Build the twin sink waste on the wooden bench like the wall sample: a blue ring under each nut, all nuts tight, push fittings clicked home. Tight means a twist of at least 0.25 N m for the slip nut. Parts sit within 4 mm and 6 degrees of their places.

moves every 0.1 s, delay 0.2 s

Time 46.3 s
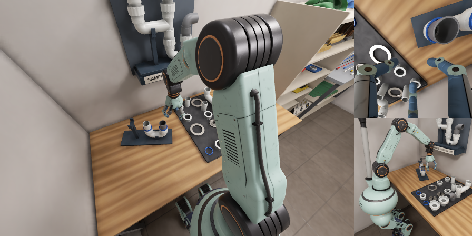C551 R500642373501600503417500556070t500457647i537521647m463522646e523529308

R529530528499459500500
R527530526499463501500
R522526521499473501500
R516519515500486500500
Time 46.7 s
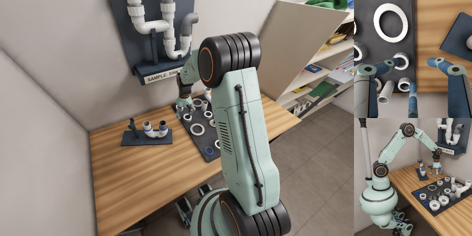C551 R513655385500600500400500498070t500457647i537521647m463522646e527540321

R509511508501495499500
R503504503
hold
hold
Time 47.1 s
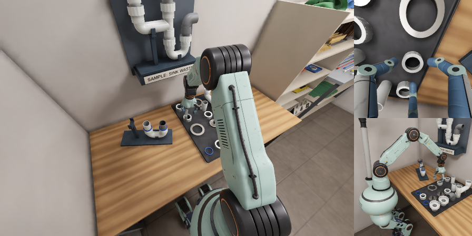C551 R519663391500600500402500479070t500457647i537521647m463522646e528545325

R500500500
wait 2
R500505499
R500511499
R500517500
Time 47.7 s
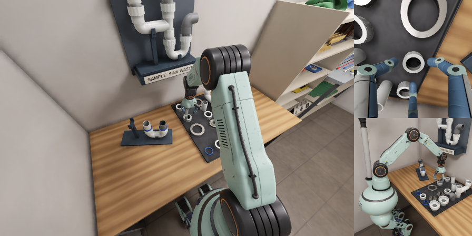C551 R519663391500600500402500479070t500457647i537521647m463522646e528545325

R500520500
R500517500500500501500
R500511500
R500506499500500500500
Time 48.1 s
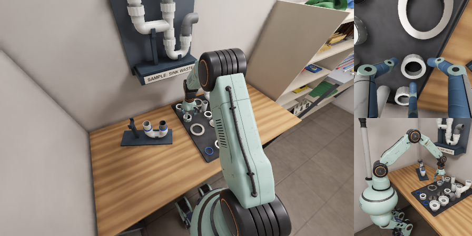C551 R519670391500600500402500479070t500457647i537521647m463522646e528549328

hold
hold
hold
Rt500505500i496498500m504498500
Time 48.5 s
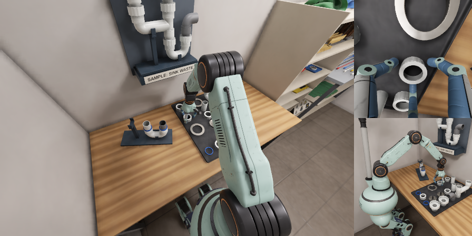C551 R519672390500600500402500479070t500457647i537521647m463522646e528550329

hold
Rt500505500i496498500m504498500
Rt500505500i496497500m504497500
Rt500505500i496497500m504497500
Rt500505500i495497500m504497500
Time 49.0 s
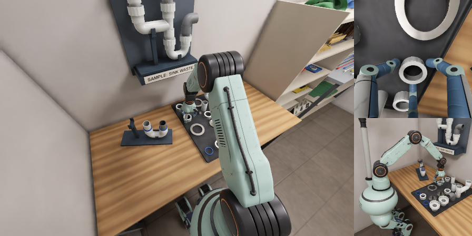C551 R519672390500600500402500479062t500462647i533519647m466520647e528550329

Rt500501500i499500500m501500500
Rt500514496i483491494m517491494
Rt500527489i467481483m533481483
Rt500536481i457475470m543475471
R500496500t500535482i458476471m542476472
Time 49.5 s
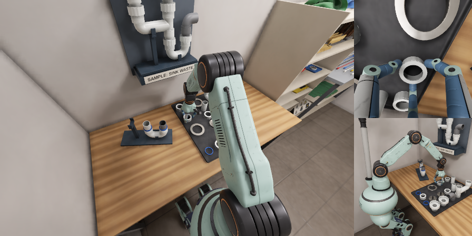C551 R519672390500600500402500479053t500467647i530517646m469518646e528550329

R500488500t500534483
R496476497500496500500t500533483
R488464492500490500500
R480459486500481500500
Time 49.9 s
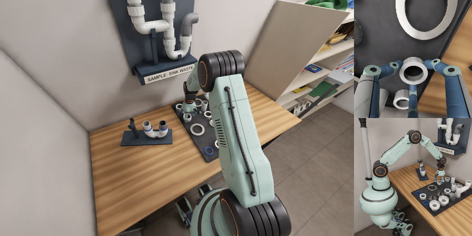C551 R519668390500600500402500478051t500468646i529517646m470518646e528546326

R474460482500472500500
R469464479499466500500
R467466477499464500500
R466468476499464500500
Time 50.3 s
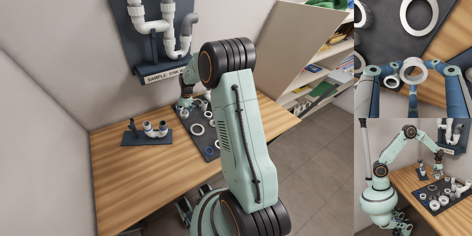C551 R509651384500600501415500448051t500469645i529517646m470518646e525535316

R464470475500465501500
R463474475500465501500
R462475474499464500500
R462477473499465500500
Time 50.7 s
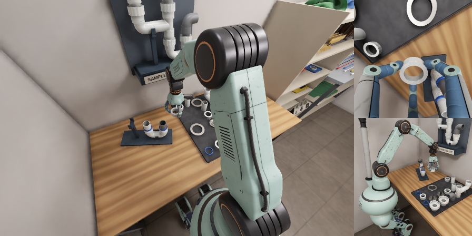C551 R494638373500600501454500411051t500469645i529517646m470518646e521528305

R461480473500465501500
R460484472500465501500
R458488471499465500500
R458495471499468500500
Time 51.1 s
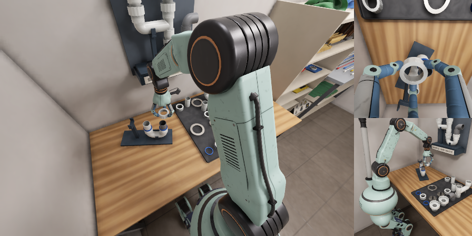C551 R477629361500600501507501400051t500469645i529517646m470518646e517524297

R458502471499472501500
R466507476500481501500
R477508484500491500500
R488506491
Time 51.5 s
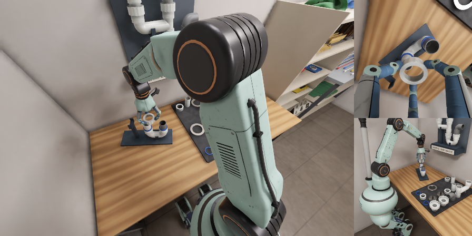C551 R459627349500600500550500413051t500469645i529517646m470518646e511525294

R495503496
R499501499500500501500
hold
hold
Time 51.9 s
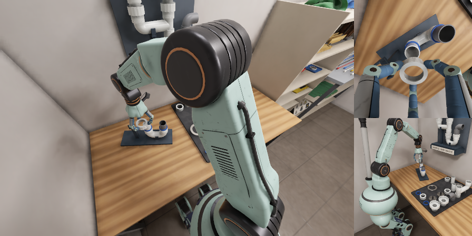C551 R454629346500600500554500416051t500469645i529517646m470518646e509526293

hold
R503500506
R505501512
R506503516
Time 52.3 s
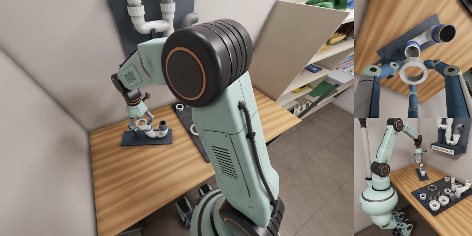C551 R454629346500600500554500416051t500469645i529517646m470518646e509526294

R506505517
R505506511t500532484m543477472
R502507505
R501507501
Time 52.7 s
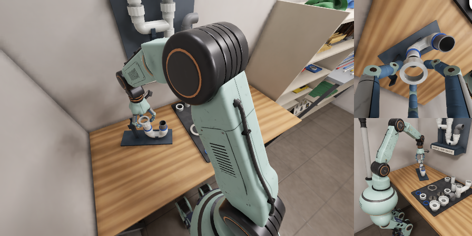C551 R457631352500600500554500416051t500469645i529517646m470518646e509528297

R500507500
R500507500
R500507500
R500508500
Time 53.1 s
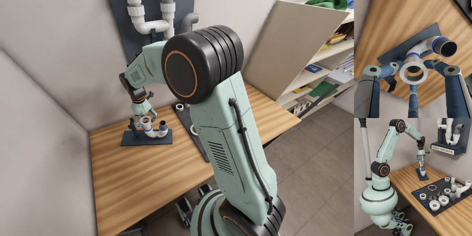C551 R457634353500600500554500416051t500469645i529517646m470518646e508529298

R500510500
R500514500
R500518500
R500520500
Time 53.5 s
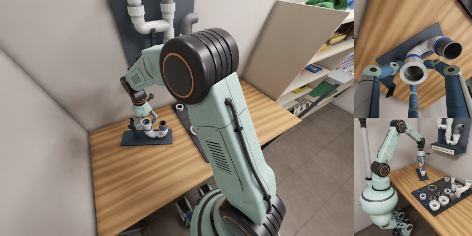C551 R457638353500600500554500416051t500469645i529517646m470518646e507530300

R500520500
R500516500
R500511499
Ri457477471
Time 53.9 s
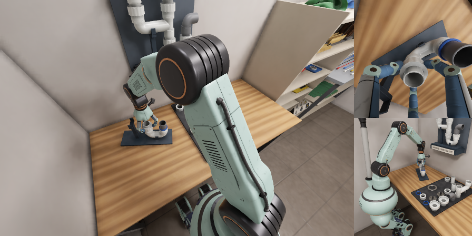C551 R457647353500600500554500416051t500469645i529517646m470518646e504534302

R501503500
hold
hold
R500503500500515500500
R501503500500531500500
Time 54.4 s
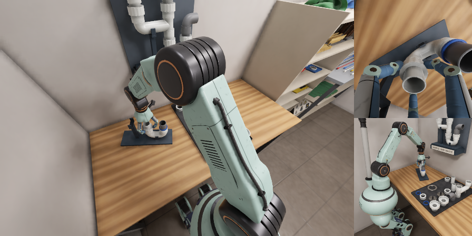C551 R457648353500600500554500416051t500469645i529518646m470518646e504534302

R501503499500545500500
R500503499500555500500
R500503499500559499500
R500503499500560499500
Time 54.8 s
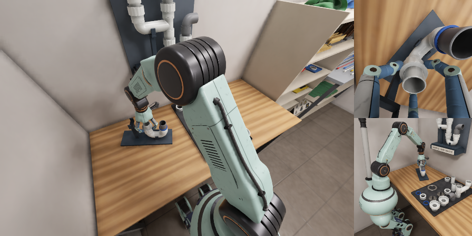C551 R457648353500600500506500400051t500469645i529517646m470518646e504534302

R500503499500560500500
R499503499500560500500
R499503499500560500500
R499503500500560499500
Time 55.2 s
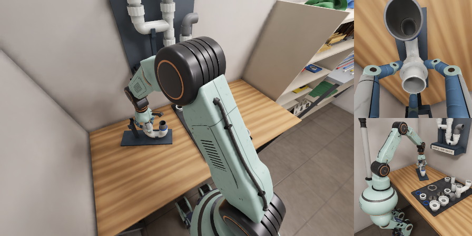C551 R457648353500600500426500433051t500469645i529517646m470518646e504534302

R499503500500561499500
R498502500500560499500
R498502500500560500500
R498502501500561500500
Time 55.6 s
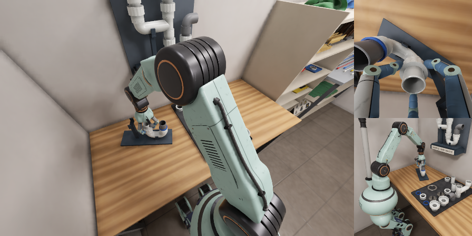C551 R457648353500600500401500515051t500468645i530517646m471518646e504534302

R499502501500561499500
R499502501500560499500
R499502501500560499500
R499502502500560499500
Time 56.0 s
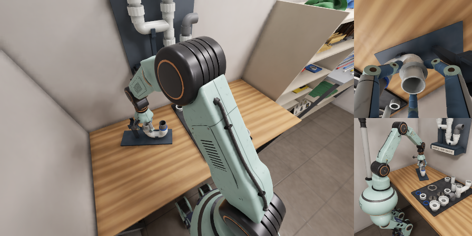C551 R457648352500600500451500587051t500468645i529517646m471518646e504534302

R499502502500560499500
R499502502500560500500i457479472
R500502502500560500500
R500502502500561499500
